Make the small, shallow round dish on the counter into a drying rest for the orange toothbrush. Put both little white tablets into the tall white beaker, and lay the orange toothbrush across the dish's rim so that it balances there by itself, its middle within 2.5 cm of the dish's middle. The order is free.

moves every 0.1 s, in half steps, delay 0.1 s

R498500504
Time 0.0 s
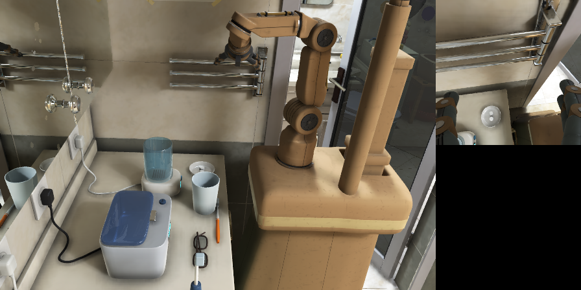C530 R518586523505565576600501493106t500437622i510562623m490562623e566555495

R490504503498498498500t500506500i500494500m500494500
R476510501495494491500t500512500i500489500m500489500
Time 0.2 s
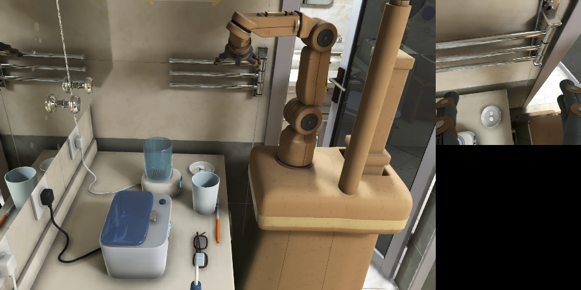C530 R518586523505565576600501493106t500437622i510562623m490562623e566555495

R462520502491488487500i500489500m500489500
R453528503486482484500t500510499i500490499m500490499
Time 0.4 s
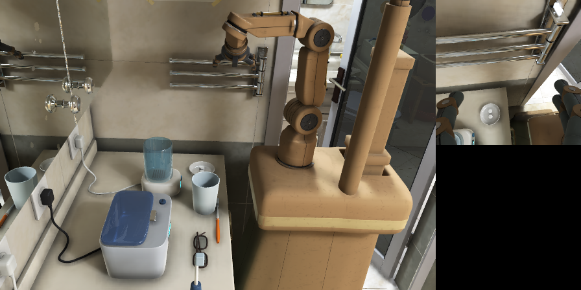C530 R515587522505567574600496496095t500445623i510554624m490554624e564555494

R454534501480476484500t500507499i500490499m500490499
R458536501477474485500t500506500i500489500m500489500
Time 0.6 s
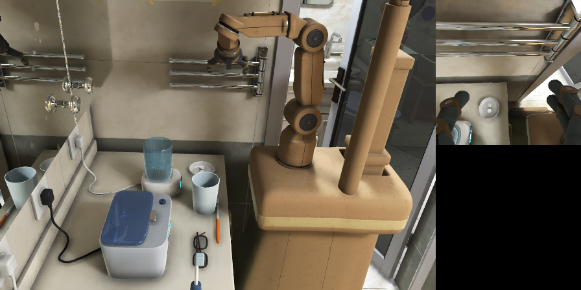C530 R510591522504571570599490504084t500450622i510549623m490549623e560555493

R466536500477474487500t500505500i500488500m500488500
R472536501477472489500t500506500i500488500m500488500
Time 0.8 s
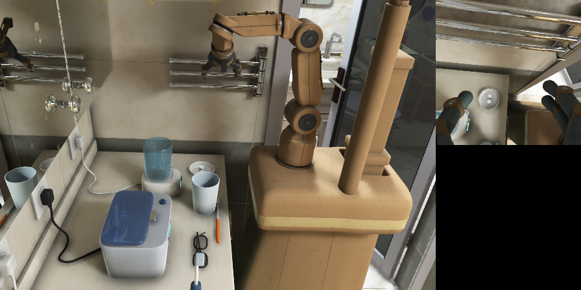C530 R505595522502577564598485515075t500453622i510542623m490542623e557555493

R476538501475472493500t500507500i500488500m500488500
R478540502472474497500t500508500i500488500m500488500
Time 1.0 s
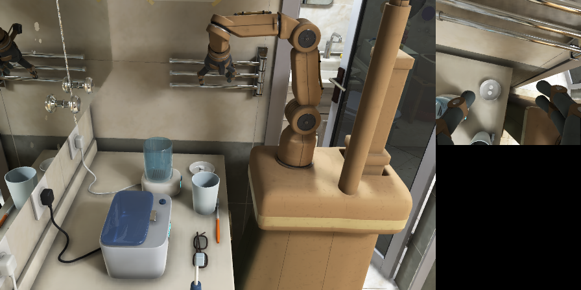C530 R502600522499582557595483527064t500457622i510535623m490535623e556555494

R480540502472476499500t500509500i500488500m500488500
R483542504472476503500t500509500i500490500m500490500
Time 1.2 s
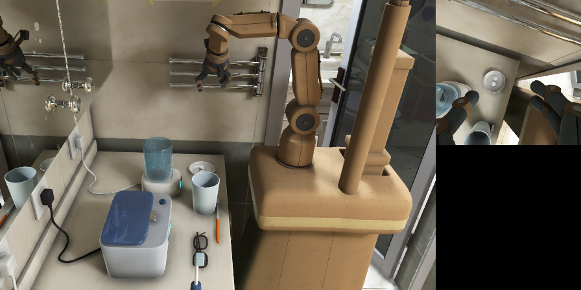C530 R500604522495588547592486537053t500461622i510529623m490529623e556555494

R485546504471478507500t500509500i500495500m500495500
R488548503471480511500t500511500i500496500m500496500
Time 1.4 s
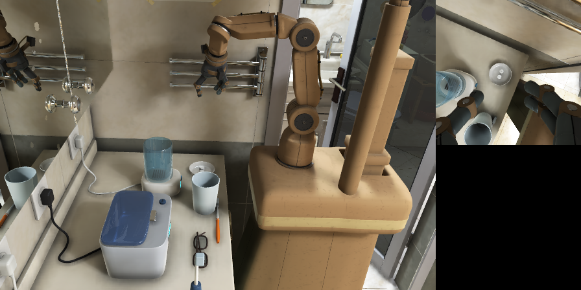C530 R498609522490592537588491547042t500466622i510523623m490523623e557555495

R490550503470484515500t500506500i500499500m500499500
R492552503470488521500t500507498i500492498m500492498
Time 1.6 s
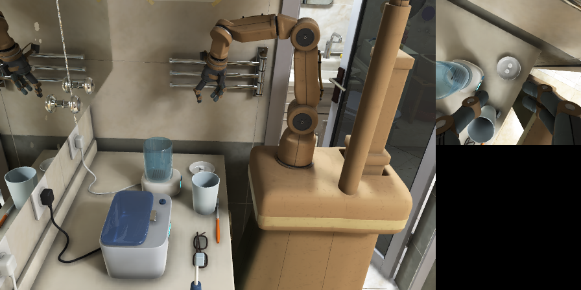C530 R497615522483595525585501553035t500472622i510522623m490522623e558555496

R492554503473492523500t500502500i500499500m500499500
R494556503479498526500t500503500i500498500m500498500
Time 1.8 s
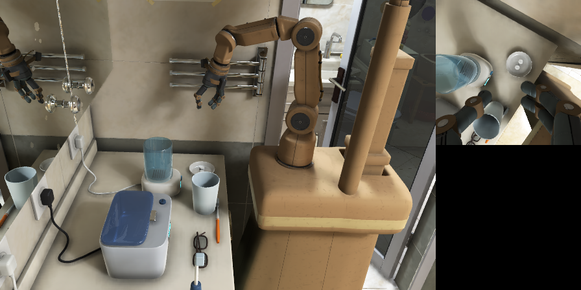C530 R496621522474596514582514556029t500475622i510519623m490519623e559555496

R496556504483502526500t500511498i500494499m500494499
R496554504489506525500t500502500i500502500m500502500
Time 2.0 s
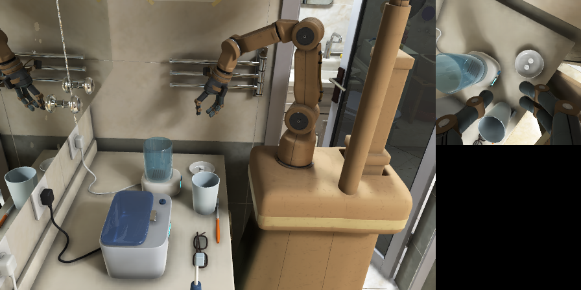C530 R495627522465593506580526554028t500476622i510519623m490519623e560555497

R496556504496508520500t500501500
R498556502502508514500t500497501
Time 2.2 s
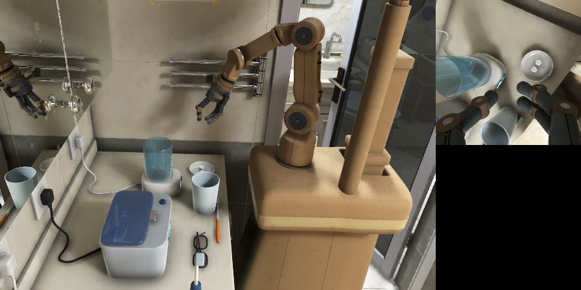C530 R495633522457590505578535552021t500481621i510517622m490517622e560555497

R500558504509508507500
R500558504516506502500
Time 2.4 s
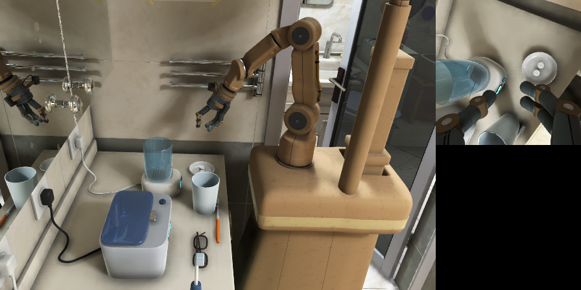C530 R495640522453588508578537550026t500479622i510520623m490520623e558555498

R498554504520500498500
R502548504521498492500
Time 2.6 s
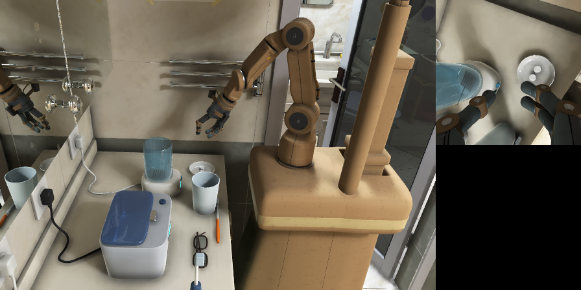C530 R495646522454587514579534551027t500479622i510520623m490520623e554556500

R504542504519498488500
R502542504522496484500
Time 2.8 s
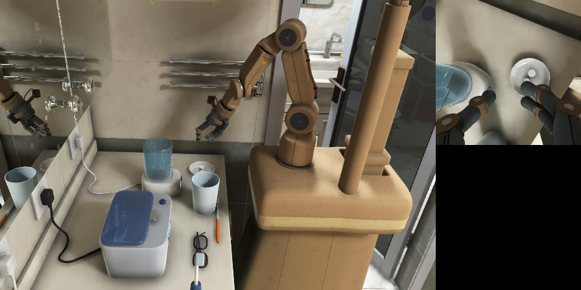C530 R496651523456588521580527554027t500479622i510520623m490520623e550557501

R499546506526494481500
R501550506527492479500
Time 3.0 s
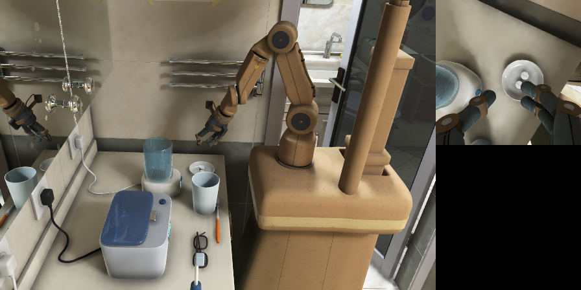C530 R496656523462588528580516558027t500479622i510520623m490520623e544559501

R503552506527492477500
R503548508525492479500
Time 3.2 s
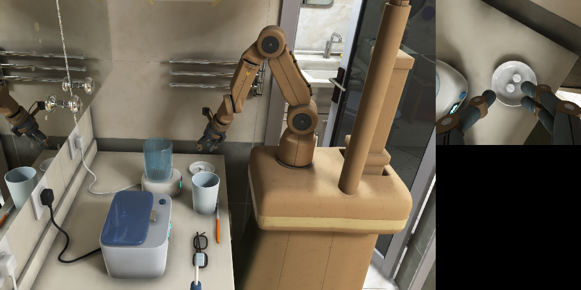C530 R496662524468588536579503562027t500479622i510520623m490520623e537562500

R501542508520494480500
R501530506513496487500
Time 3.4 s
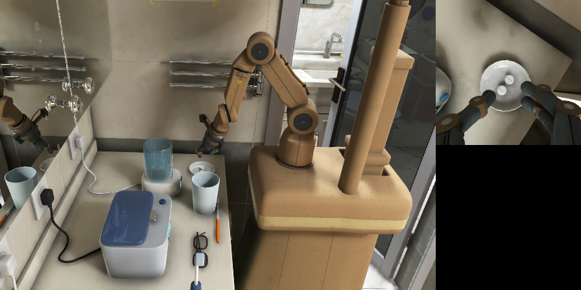C530 R497667525474586543577491564027t500479622i510520623m490520623e530567499

R500512504505498494500
hold
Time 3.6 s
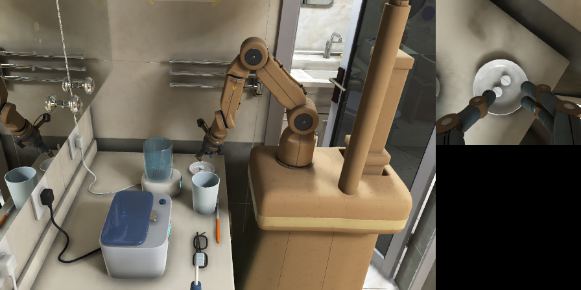C530 R497670525478586547575485564027t500479622i510520623m490520623e526570498

hold
hold
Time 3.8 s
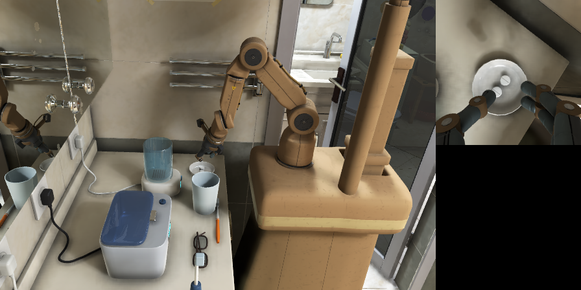C530 R497669525478586546575485564027t500479622i510520623m490520623e526570498

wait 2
R498500504
hold
R498502502
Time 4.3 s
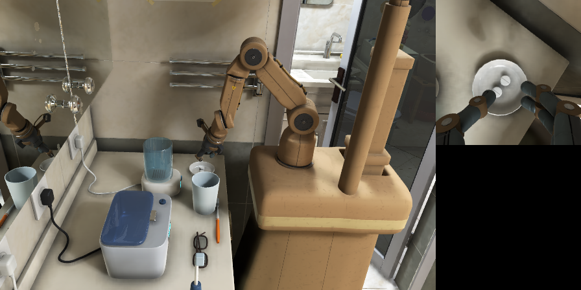C530 R497669526478586546575485564027t500479622i510520623m490520623e526570498

hold
R498500502
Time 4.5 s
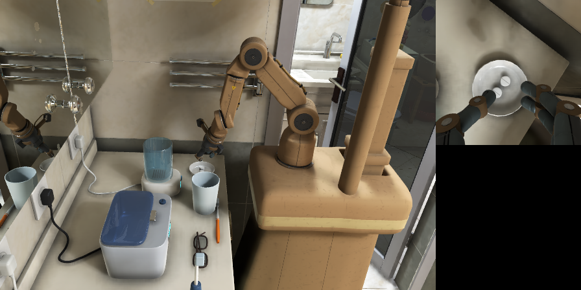C530 R497670526478586546575485564027t500479622i510520623m490520623e526570498

R498500504502500500500
R495508509509500505500
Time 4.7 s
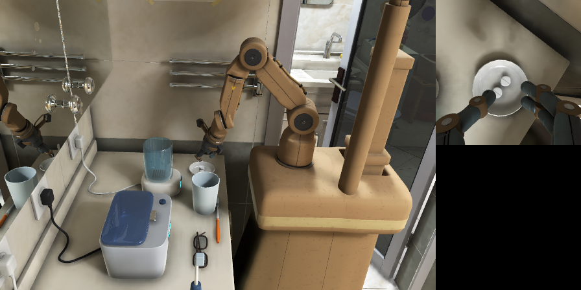C530 R497670526478586546575485564027t500479622i510520623m490520623e526570498

R490516515519500510500
R488522515525500513500
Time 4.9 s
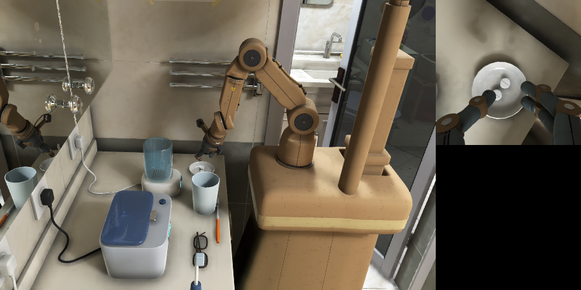C530 R497670527477584549576484563027t500479622i510520623m490520623e525572498

R489524513527500513500
R489528511523500511500
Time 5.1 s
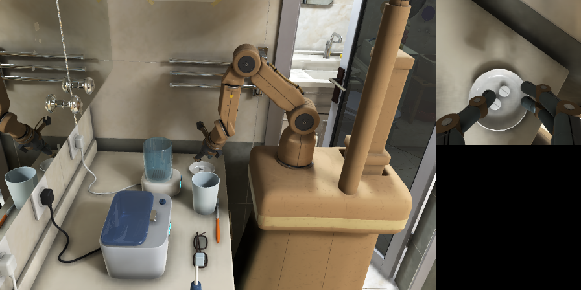C530 R495672528473578557576482562027t500479622i510520623m490520623e520576496

R493530507515500508500
R497528506508500505500
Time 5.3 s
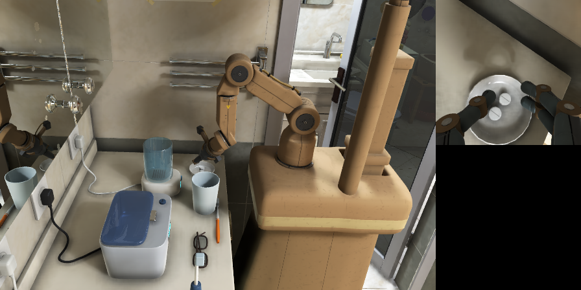C530 R494675530470571564577479560027t500479622i510520623m490520623e516582494

R497526506
R498522504
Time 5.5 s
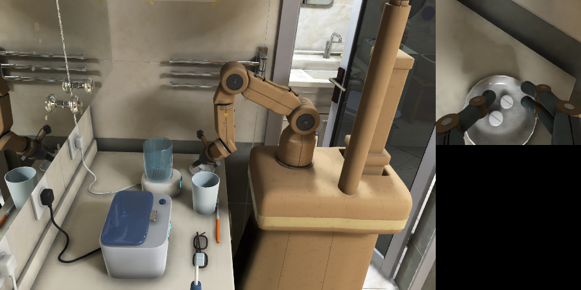C530 R494678530468568566578479559027t500479622i510520623m490520623e514587493

R498518502t500502500i500498500m500498500
R500514502t500508500i500493500m500493500
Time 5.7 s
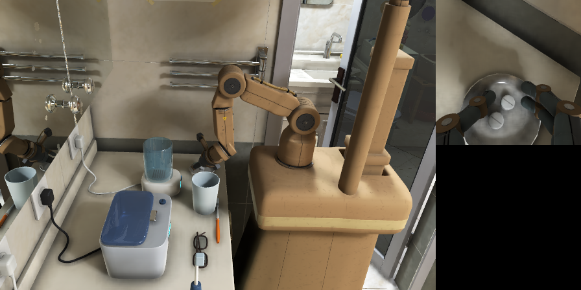C530 R493681530468568566578479559027t500479622i510520623m490520623e512589493

R500508502t500501500i500499500m500499500
R500504502t500504499i500497500m500497500
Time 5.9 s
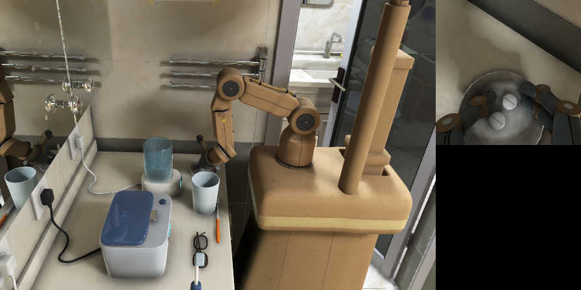C530 R493683530468568566578479559023t500481622i510519623m490519623e512591493

Rt500503500i500497500m500497500
hold
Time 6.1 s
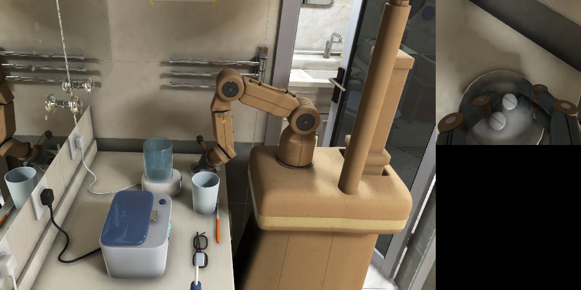C530 R493683530468568566578479559019t500483622i510517623m490517623e512591493

Rt500503501i500496500m500496500
Rt500504500i500496500m500496500
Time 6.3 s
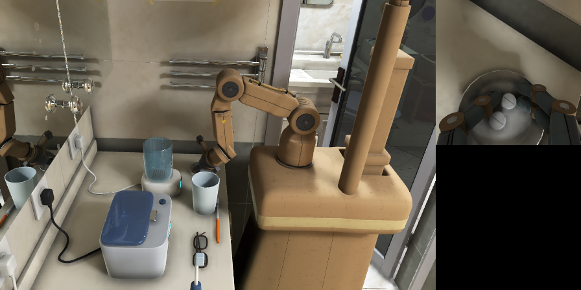C530 R493683530468568566578479559015t500485622i510515623m490515623e512591493

Rt500500501i500496500m500500501
Rt500499500i500496500
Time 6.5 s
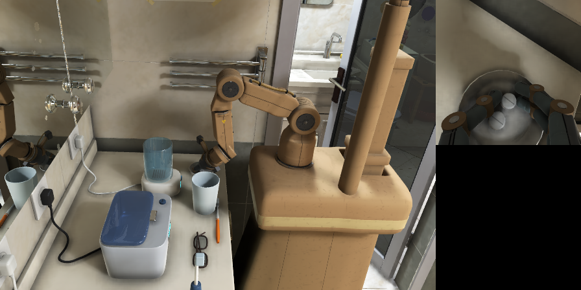C530 R493683530468568566578479559013t500486622i510513623m490515623e512591493

Rt500503499i500499500m500497499
Rt500508497i500497499m500494498
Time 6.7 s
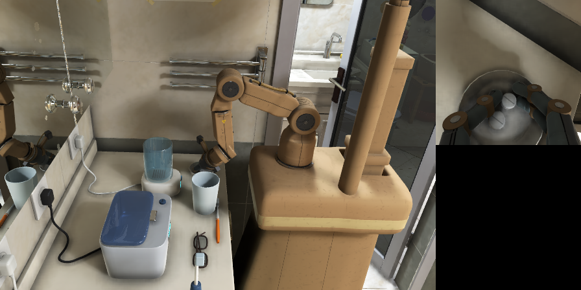C530 R493683530468568566578479559012t500486623i510511623m490515624e512591493

Rt500511496i500495498m500491497
hold
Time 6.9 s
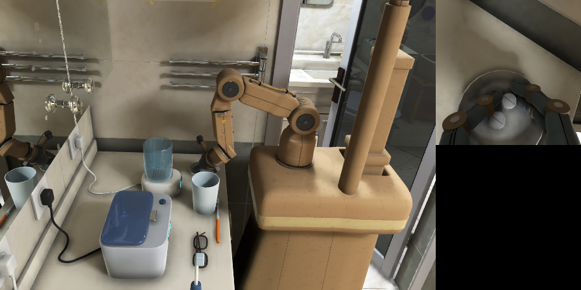C530 R494683530468568566578479559010t500487622i510510623m490515623e512591493

Ri500496498m500489496
Rm500488496
